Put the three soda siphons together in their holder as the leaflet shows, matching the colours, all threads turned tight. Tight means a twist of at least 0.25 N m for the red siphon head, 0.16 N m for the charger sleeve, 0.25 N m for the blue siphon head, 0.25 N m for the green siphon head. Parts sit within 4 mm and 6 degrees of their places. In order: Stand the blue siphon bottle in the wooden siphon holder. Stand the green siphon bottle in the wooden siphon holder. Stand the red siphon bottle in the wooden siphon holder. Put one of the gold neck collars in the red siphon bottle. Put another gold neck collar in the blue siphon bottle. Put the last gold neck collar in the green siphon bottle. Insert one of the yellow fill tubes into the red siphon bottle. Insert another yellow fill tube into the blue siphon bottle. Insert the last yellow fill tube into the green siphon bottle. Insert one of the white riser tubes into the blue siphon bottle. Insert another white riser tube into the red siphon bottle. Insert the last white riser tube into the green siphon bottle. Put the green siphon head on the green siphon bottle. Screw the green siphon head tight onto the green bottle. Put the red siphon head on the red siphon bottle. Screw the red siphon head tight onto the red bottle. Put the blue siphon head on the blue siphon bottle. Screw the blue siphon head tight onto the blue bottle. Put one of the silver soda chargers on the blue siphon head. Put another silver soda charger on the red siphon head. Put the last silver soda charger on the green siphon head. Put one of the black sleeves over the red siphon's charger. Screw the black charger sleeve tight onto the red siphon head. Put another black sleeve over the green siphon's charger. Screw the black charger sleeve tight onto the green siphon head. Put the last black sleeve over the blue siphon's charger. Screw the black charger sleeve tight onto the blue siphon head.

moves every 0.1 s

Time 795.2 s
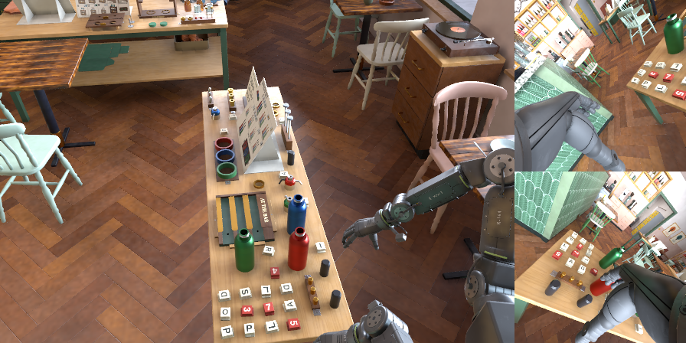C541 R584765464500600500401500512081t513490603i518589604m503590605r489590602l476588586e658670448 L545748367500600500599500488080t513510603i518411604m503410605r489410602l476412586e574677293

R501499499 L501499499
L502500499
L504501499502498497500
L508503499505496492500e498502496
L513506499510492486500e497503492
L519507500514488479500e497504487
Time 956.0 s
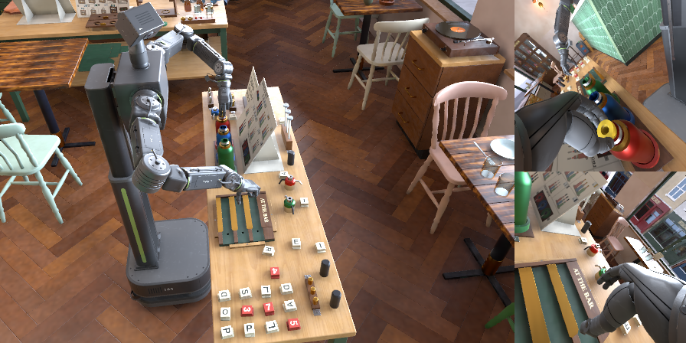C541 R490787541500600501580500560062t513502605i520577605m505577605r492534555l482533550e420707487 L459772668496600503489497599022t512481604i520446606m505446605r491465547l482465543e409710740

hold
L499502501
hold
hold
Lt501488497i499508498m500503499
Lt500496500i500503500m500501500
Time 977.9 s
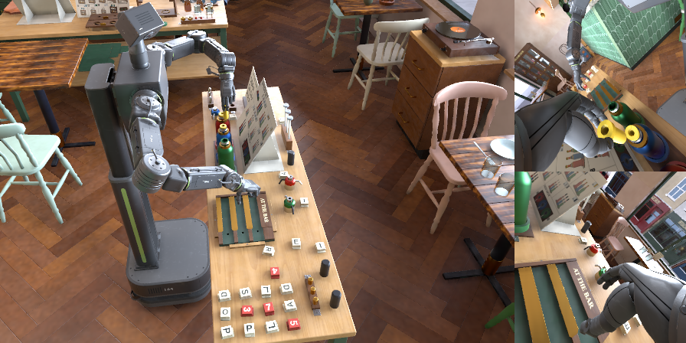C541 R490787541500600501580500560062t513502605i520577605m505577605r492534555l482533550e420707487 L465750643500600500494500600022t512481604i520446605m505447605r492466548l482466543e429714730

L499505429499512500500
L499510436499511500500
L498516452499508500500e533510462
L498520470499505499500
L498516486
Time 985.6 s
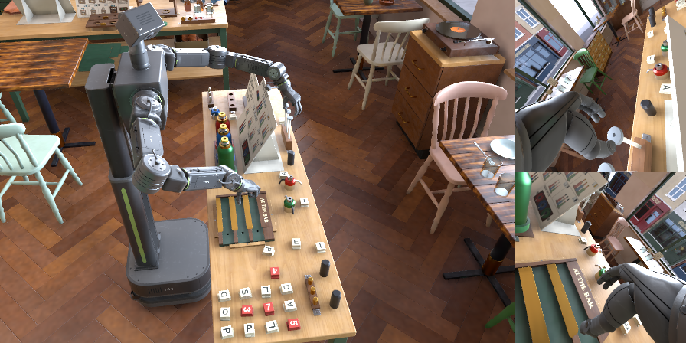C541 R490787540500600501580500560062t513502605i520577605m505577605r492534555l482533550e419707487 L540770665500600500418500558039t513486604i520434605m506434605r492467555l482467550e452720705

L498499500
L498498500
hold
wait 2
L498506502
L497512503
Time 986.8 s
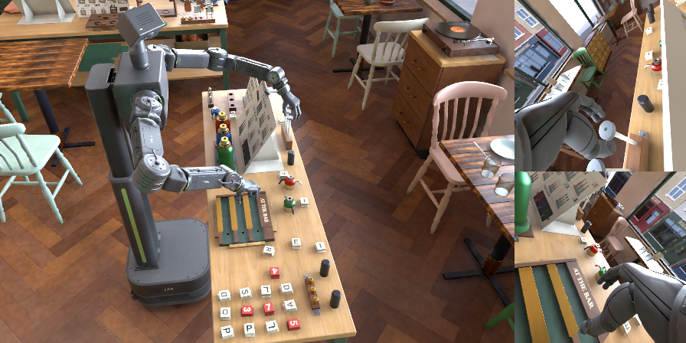C541 R490787540500600501580500560062t513502605i520577605m505577605r492534555l482533550e419707487 L539776666500600500418500558037t513486604i520436605m506435605r492467555l482467550e451723705

Lm500504500
Lt500496500i500505500m500504500
Lt500497500i500505500m500504500
Lt500497500m500504500
Lt500497500i500505500m500504500
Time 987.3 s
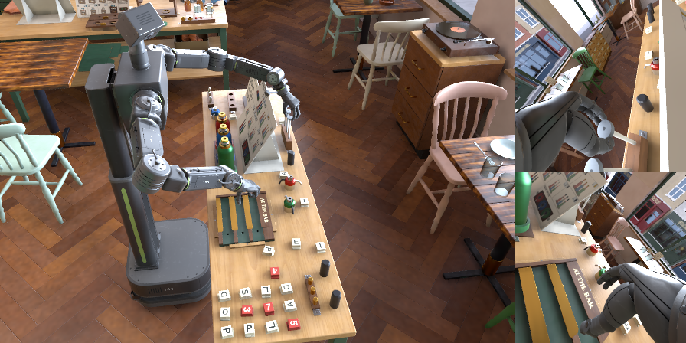C541 R490787540500600501580500560062t513502605i520577605m505577605r492534555l482533550e419707487 L539777666500600500418500558026t513481604i520443605m506442605r492467555l482467550e451723705

Lt500497500i500505500m500504500
Lt500502500i500499500m500504500
Li500499500m500505500
Lt500496500i500503500m499500500
Lt501488498i499507499m499501499r500499499l501500498
L499497500r500500497
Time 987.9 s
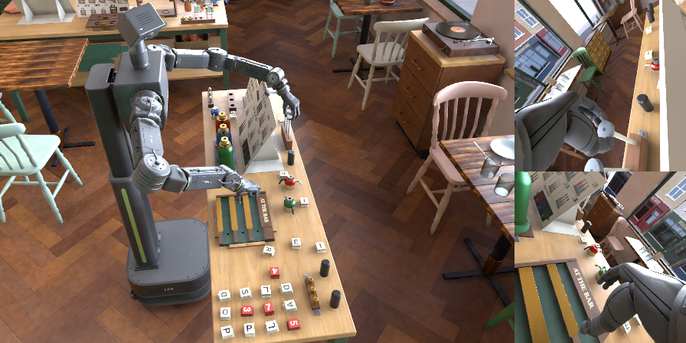C541 R490787540500600501580500560062t513502605i520577605m505577605r492534555l482533550e419707487 L539777666500600500418500558023t513480604i520445606m505445605r492466555l482467549e451723705

L499487500t500492499m500503499l501500498
L499474501t500491498r500500498l501500498
L499460501t501490498i499507498m500504499r500500498l500500498
L499449501t501489498r500500498l500500498
L498443500t501488497i499508498m500506498r500500498l500500498
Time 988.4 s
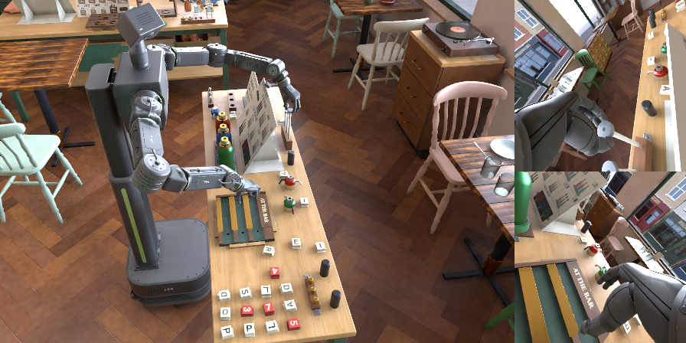C541 R490787540500600501580500560062t513502605i520577605m505577605r492534555l482533550e419707487 L539764666500600500418500558022t512480604i520445606m505445605r492467551l483467546e451719706

L498440501r500500498e502470505
L498440501t502487497r500500498l500499498
L498440501t502486497i499509498
L498439500r499499498
L498439500i499509497m500506498l500499499
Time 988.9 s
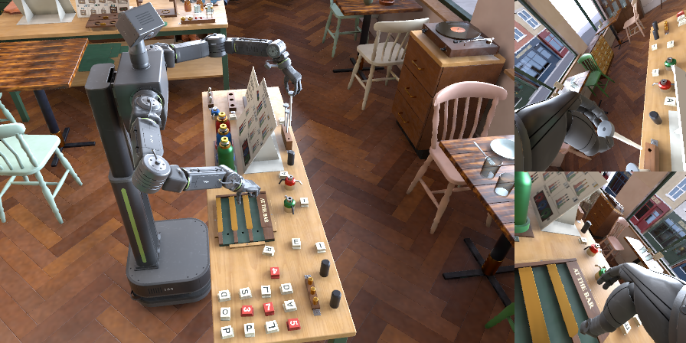C541 R490787540500600501580500560062t513502605i520577605m505577605r492534555l482533550e419707487 L539741666500600500418500558022t512480604i520445606m505445605r492466548l482466544e452707708

L498439500t502485496
L496439500500501500500r500499499l500499499
L489439498500504500500
L481439496500507500500t502484496r500499499e496467501
L469440492500511500500i498509497r500499500e489461508
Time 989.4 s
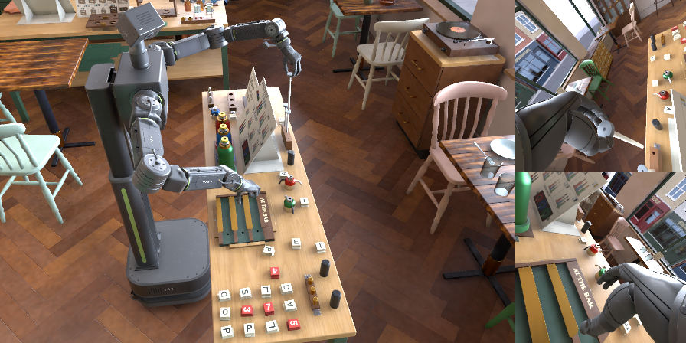C541 R490787540500600501580500560062t513502605i520577605m505577605r492534555l482533550e419707487 L536717665500600500421500561021t512480604i520446606m505446605r492465547l482465543e453696707

L459442489500515500500e484456512
L448451485500519500500e477459518
L439464483500523500500e472464522
L433483481500526501500e471477525
L429499480499527501500e473492526
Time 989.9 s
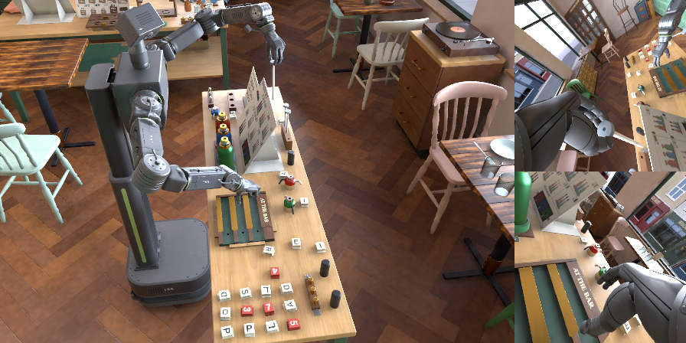C541 R490787540500600501580499560062t513502605i520577605m505577605r492534555l482533550e419707487 L515702658502600501441500581022t512480604i520445606m505446605r492464547l482465543e444681715

L428511479499528502500e475504526
L427518479499528502500
L427521479499528502500
L427522479500528502500
L427523479500528501500e486513515
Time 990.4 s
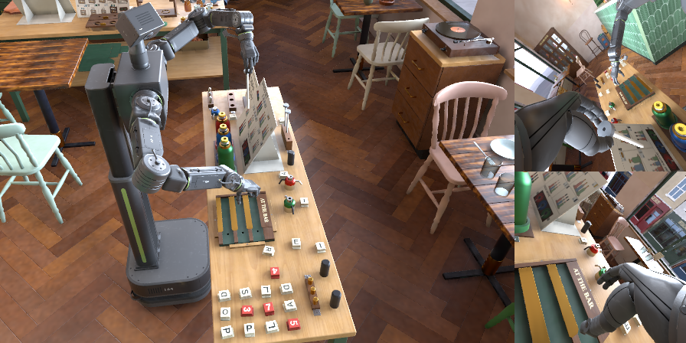C541 R490787541500600501580500560062t513502605i520577605m505577605r492534555l482533550e419707487 L487709650501600501475500597022t512480604i520445606m505446605r492464547l482465543e435684724

L428524479500528501500e488511512
L432526479499526501500
L439528482499524502500
L454529487499518502500
L470528492
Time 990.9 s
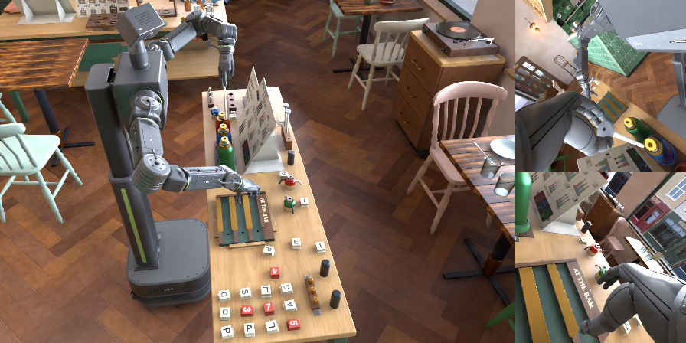C541 R490787540500600501580500560062t513502605i520577605m505577605r492534555l482533550e420707487 L464719643501600500506500600022t512480604i520445606m505446605r492464547l482465543e431689728

L483521496500506501500
hold
hold
hold
hold
hold
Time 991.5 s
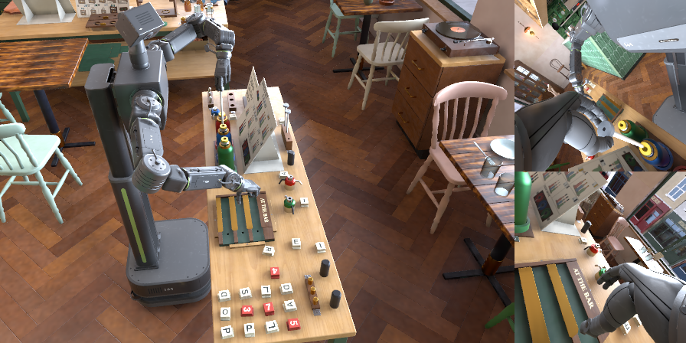C541 R490787541500600501580500560062t513502605i520577605m505577605r492534555l482533550e420707487 L461723642500600500509500600022t512480604i520445606m505446605r492464547l482465543e431692729

L499501502
L499502504
hold
L499501503
L499503501
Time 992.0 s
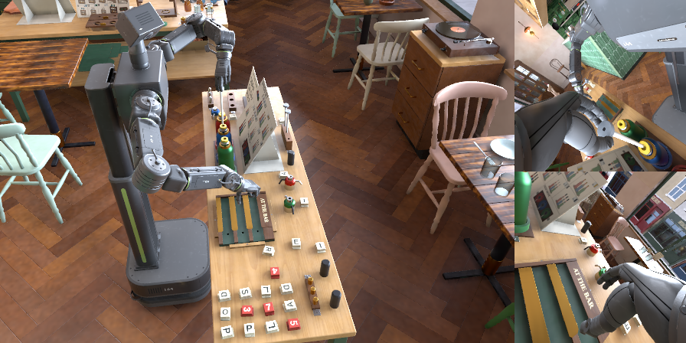C541 R490787541500600501580500560062t513502605i520577605m505577605r492534555l482533550e420707487 L461724643500600500509500600022t512480604i520445606m505446605r492464547l482465543e430692729

L499505501
L499508500
L499511501
L499518501
L498526501e498508503
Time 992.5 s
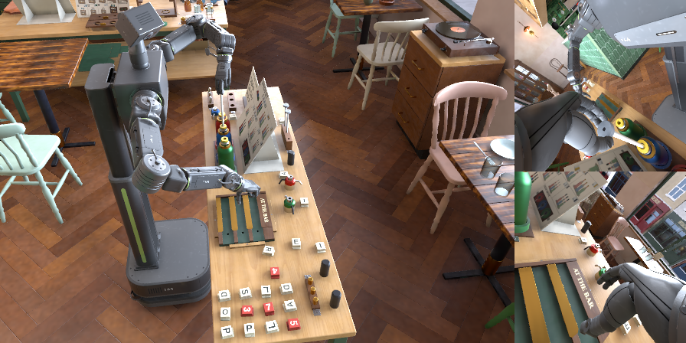C541 R490787540500600501580500560062t513502605i520577605m505577605r492534555l482533550e420707487 L462729643500600500509500600022t512480604i520445606m505446605r492464547l482465543e430694730

L498534500
L498540500
L499544500
L499546500
L499546501
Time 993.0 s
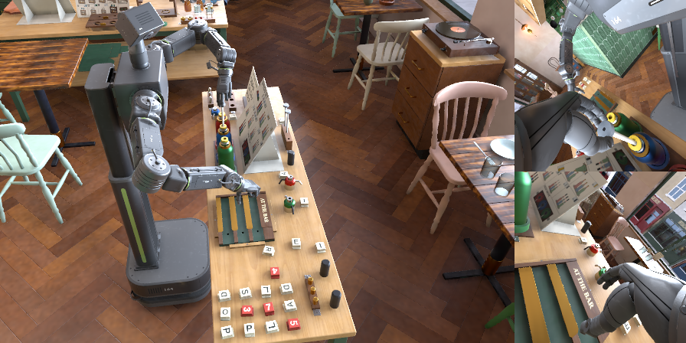C541 R490787541500600501580500560062t513502605i520577605m505577605r492534555l482533550e420707487 L462745643500600500509500600022t512480604i520445606m505446605r492464547l482465543e430700730

L498546500
L498546500e502518498
L498546500e502517498
L498545501e502518497
L498542501e502517497
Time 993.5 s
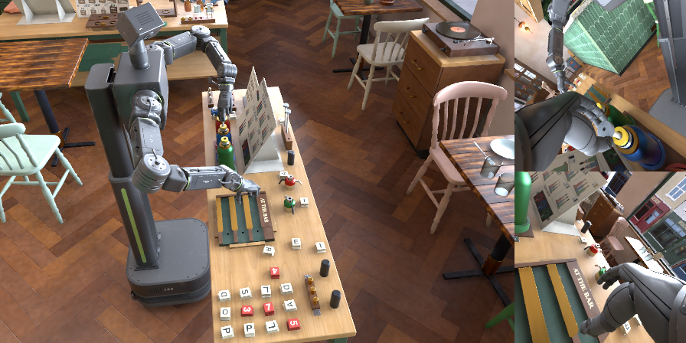C541 R490787541500600501580500560062t513502605i520577605m505577605r492534555l482533550e420707487 L462763643500600500509500600022t512480604i520445606m505446605r492464547l482465543e431708730

L498533501
L499524500
L499514501
hold
hold
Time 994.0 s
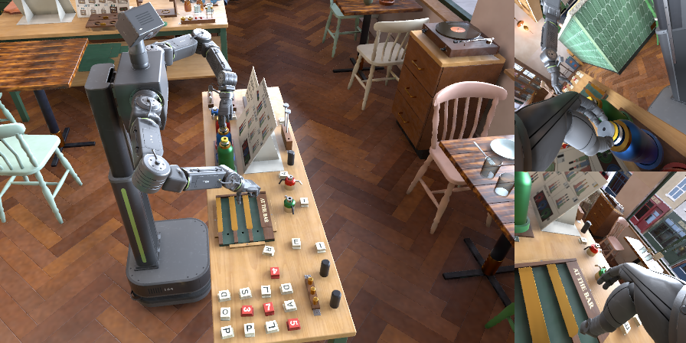C541 R490787541500600501580500560062t513502605i520577605m505577605r492534555l482533550e420707487 L462771643500600500509500600022t512480604i520445606m505446605r492464547l482465543e431712729

hold
Lt502488497i499507498m500505498
Lt501496499i500502499m500502499
Lt500501500i500499500m500499500
Lt500501500i500499500
Lt500502500i500498500m500498500
Lt500502500i500498500m500497500
L499500500t500505500i500493500m500493500r500500501l500500501
Lt500506500i500491500m500491500r500501504l501502502
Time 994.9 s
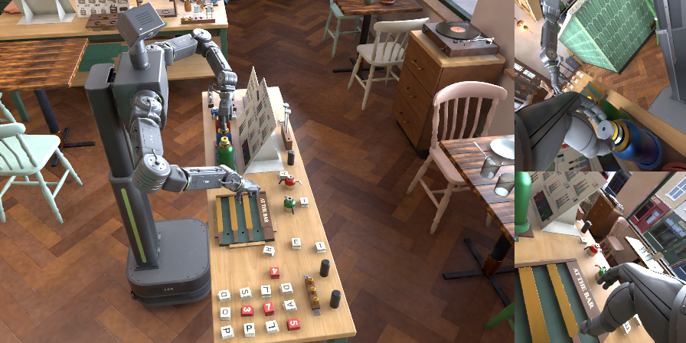C541 R490787541500600501580500560062t513502605i520577605m505577605r492534555l482533550e420707487 L462771643500600500509500600033t512485605i520439606m505439605r492465548l482465543e431712729

Lt500504500r500501503l500502504
Lt500501500i500497500m500497500r500501506l500501503
L499498501r500501504
L499488501r500501504l500500501
L502477503500499500500r500500502l500500501
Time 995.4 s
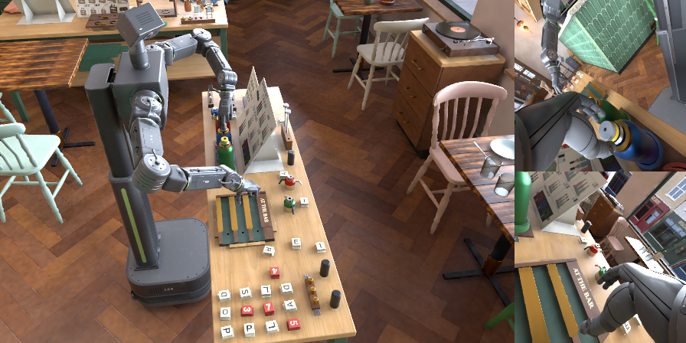C541 R490787541500600501580500560062t513502605i520577605m505577605r492534555l482533550e420707487 L462770643500600500509500600040t512487604i520434606m505434605r492467555l482467547e431711729

L513470510500494500500l500500501
L526468519500489500500l500500501
L540471528500484500500l500500501
L548475534500480500500l501500502e493488505
L554479538500478500500e494489505
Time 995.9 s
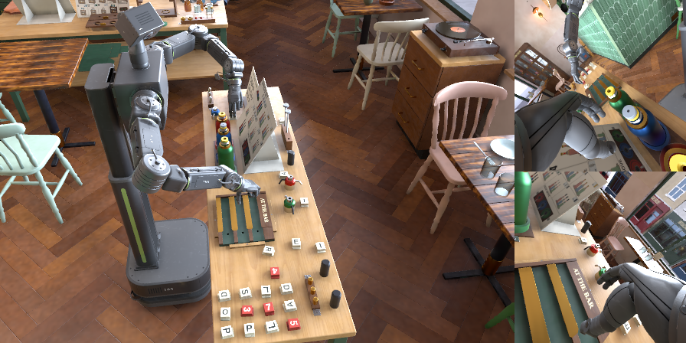C541 R490787541500600501580500560062t513502605i520577605m505577605r492534555l482533550e420707487 L475759651500600500491500600040t512487604i520434606m505434605r492466556l482467549e429707731

L556481539500477500500e498490502
L556481540500476499500e502492499
L557481540500476499500e504492498
L557482540500476499500e508493495
L557484540500476499500e512494493
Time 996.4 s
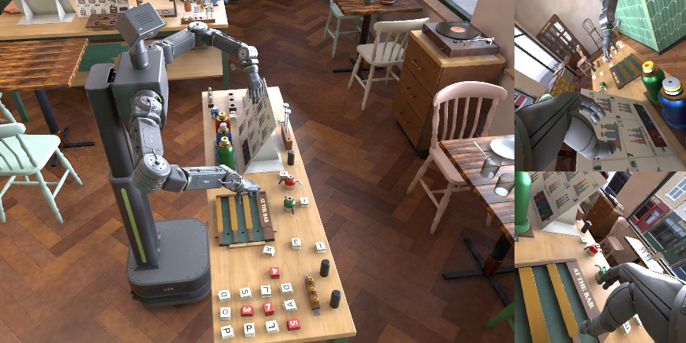C541 R490787541500600501580500560062t513502605i520577605m505577605r492534555l482533550e420707487 L497752667499600500460500592040t512487604i520434606m505434605r492466556l482467550e429703731

L558486540500476499500e515495490
L558488541500476499500e519496487
L558494540500476499500e522497484
L557502540501476499500
L553517537501477499500
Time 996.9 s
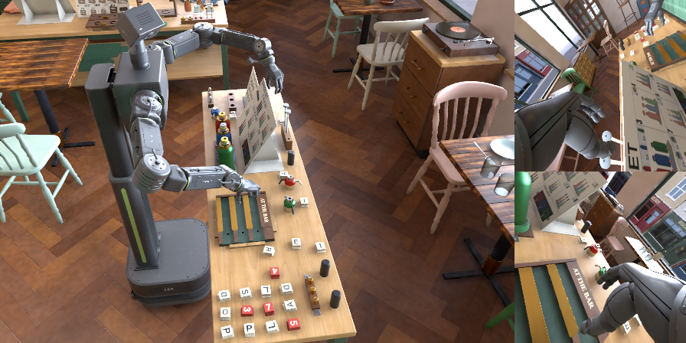C541 R490787541500600501580500560062t513502605i520577605m505577605r492534555l482533550e419707487 L521749682499600499433500574040t512487604i520434606m505434605r492466556l482467550e436702726

L548532533501480499500
L539544528501483499500
L531550522501487499500
L522546516501490499500
L514538510501493499500
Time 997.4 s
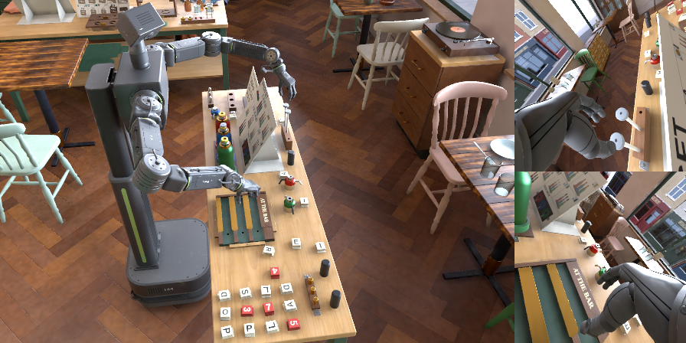C541 R490787541500600501580500560062t513502605i520577605m505577605r492534555l482533550e419707487 L535765691499600498420500560040t512487604i520434606m505434605r492466556l482467550e445710717

L507524506
L502513503
hold
hold
hold
hold
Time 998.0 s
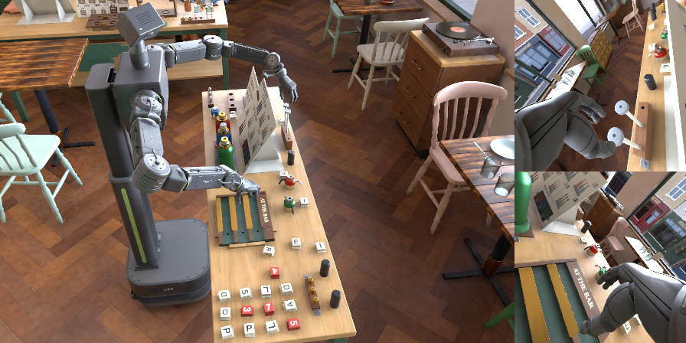C541 R490787541500600501580500560062t513502605i520577605m505577605r492534555l482533550e419707487 L537770692500600499418500558040t512487604i520434606m505434605r492466556l482467550e446713715

L497509501501500499500
L496517503e499505499
L496520503
L496518503
L498512501
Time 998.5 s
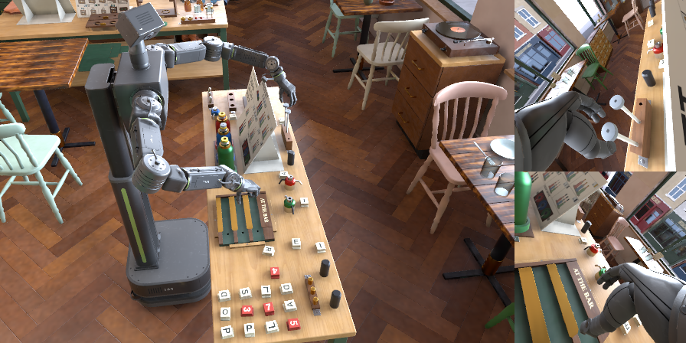C541 R490787541500600501580500560062t513502605i520577605m505577605r492534555l482533550e419707487 L536775693501600500418501558040t512487604i520434606m505434605r492466556l482467550e446715715

hold
hold
Lt500497500i500504500m500503500
Lt500495500i500506500m500505500
Lt500495500i500506500m500505500
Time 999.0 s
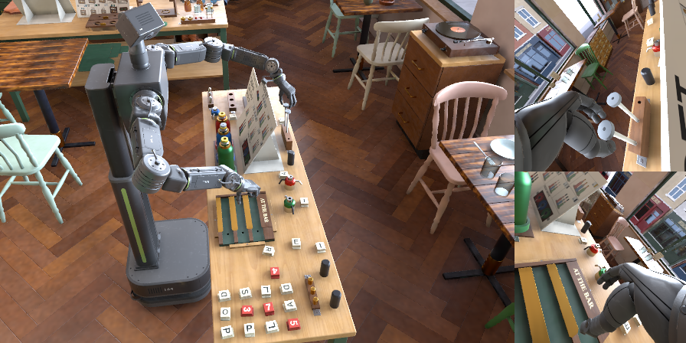C541 R490787541500600501580500560062t513502605i520577605m505577605r492534555l482533550e419707487 L536777693501600500418500558035t512485605i520438606m505437605r492466556l482467550e446716715

Lt500495500i500506500m500505500
Lt500496500i500506500m500505500
Lt500496500i500506500m500505500
Lt501500500i500502500m500505500
Lm500505500
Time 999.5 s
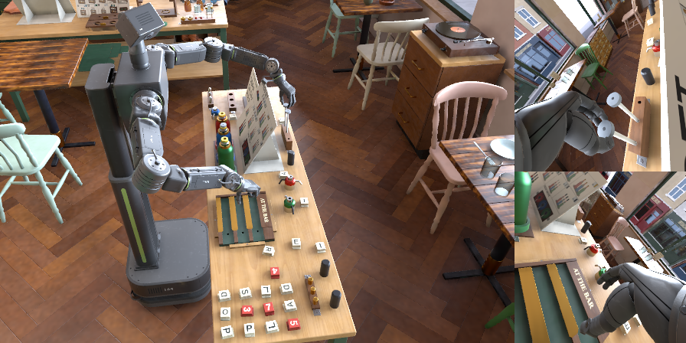C541 R490787541500600501580500560062t513502605i520577605m505577605r492534555l482533550e419707487 L536777693501600500418500558024t512481605i521444606m505444605r492466556l482467550e446716715

Lt500497499i499503499m500501500
Lt500490498i499506499m500501499r500500499
Lt500486497i499507498m500503498r500500497l500500498
Li499507498m500504498
L498497501i499508498m500505498
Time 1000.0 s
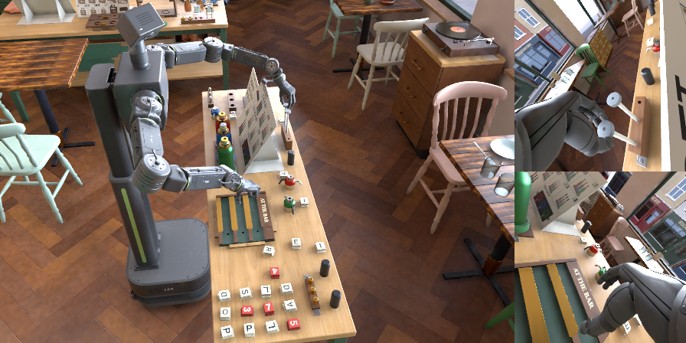C541 R490787541500600501580500560062t513502605i520577605m505577605r492534555l482533550e419707487 L536777693501600500418500558022t512480604i520445606m505445605r492466553l482467548e446716715

L498488501t502487497r500500498l501500498
L498475500r500500498
L498462500r500500498l500500498
L498452500r500500498l500500498
L498446501t502486497r500500498
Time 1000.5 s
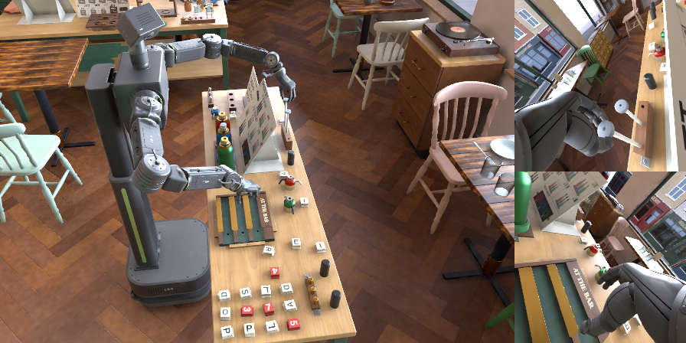C541 R490787541500600501580500560062t513502605i520577605m505577605r492534555l482533550e419707487 L536767693501600500418500558022t512480604i521445606m505445605r492466551l482467546e445711717

L498443500r500500498l500500498e500473504
L497442499t503485497i498509498m500506498r500499498e499472504
L495441499500501500500t503485496i498510497l500499499e497470503
L490437497500502500500t503484496l500499499
L486433496500503500500t502484496r499499499
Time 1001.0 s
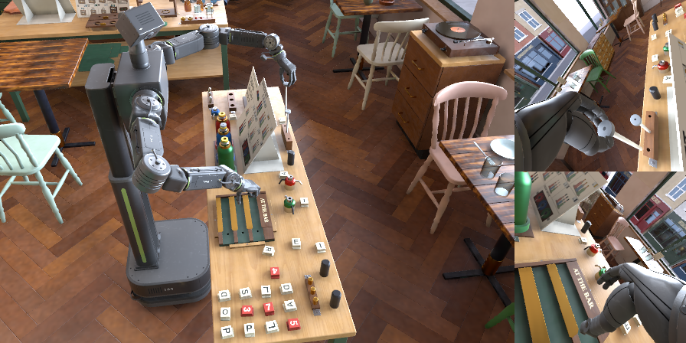C541 R490787541500600501580500560062t513502605i520577605m505577605r492534555l482533550e419707487 L535745693501600500419501558021t512480605i521445606m506446605r492466548l482466544e443700720

L483430495500504500500l500499499
L482429495500504501500
L481429494500504501500
L480430493500504501500e494471498
L475433492500506500500e492471500
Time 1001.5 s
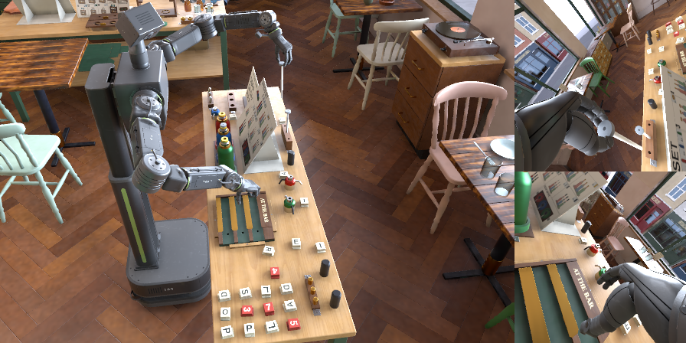C541 R490787541500600501580500560062t513502605i520577605m505577605r492534555l482533550e419707487 L528717691501600500422500562021t512480605i521445606m506446605r491465547l482465543e440689721

L468440489500508500500e486470503
L455458485500511500500e477477512
L443478482500513501500e467489521
L435496479500515501500e463500526
L432508478499516501500e462508527
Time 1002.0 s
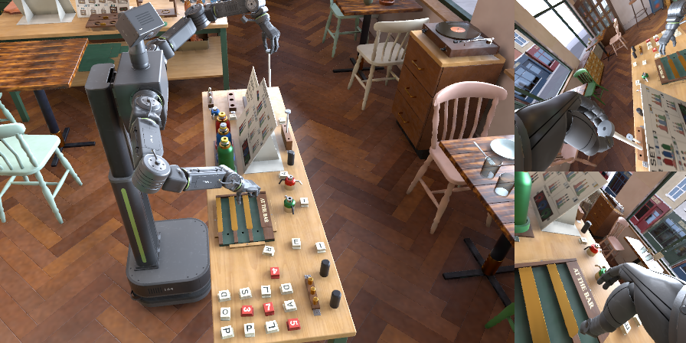C541 R490787540500600501580500560062t513502605i520577605m505577605r492534555l482533550e419707487 L511702685501600501431500572021t512480605i521445606m506446605r491465547l482465543e430681727

L431515477499516501500
L432519477499516501500
L432521477499516501500
L432522477500516502500
L432522477500516502500
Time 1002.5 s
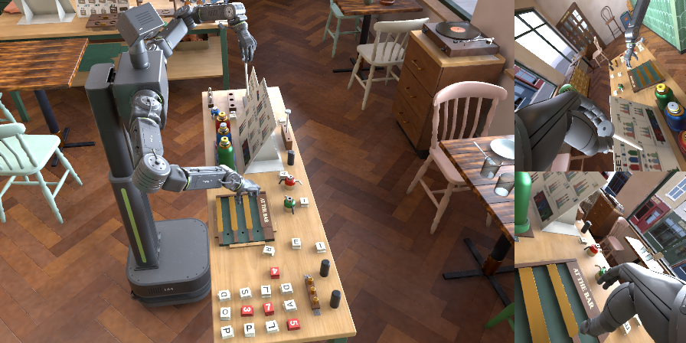C541 R490787541500600501580500560062t513502605i520577605m505577605r492534555l482533550e420707487 L485709676502600501448500585021t512480605i521445606m506446605r491465547l482465543e415687736

L433522477500516501500
L437525479499515501500e470511510
L444528481499514501500e473513509
L458529486499510501500
L473527491499507501500
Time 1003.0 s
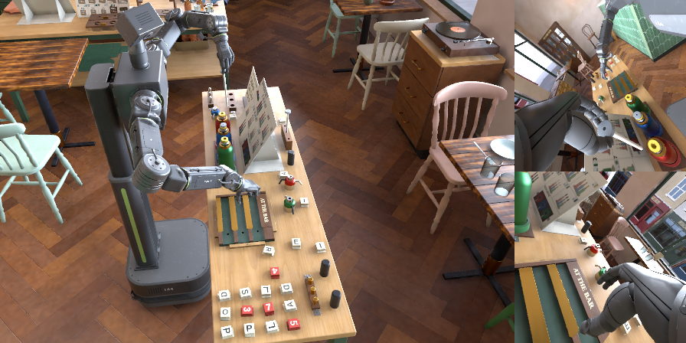C541 R490787541500600501580500560062t513502605i520577605m505577605r492534555l482533550e420707487 L462719668502600501465500594021t512480605i521445606m506446605r491465547l482465543e404692741

L486519495
L493511498
hold
hold
hold
